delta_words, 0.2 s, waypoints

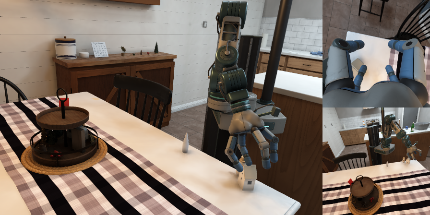R 313 398 665, 28 85 -45, -96 22 -20, 91, tips 0 -55 157, 55 0 157, 0 55 157, -55 0 157. Camera 544, 2 34 94, 100 -6 0

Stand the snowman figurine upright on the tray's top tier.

R right 2 down 8 away 8 tipaway 0 open 1t500500500i500500500m500500500r500500500
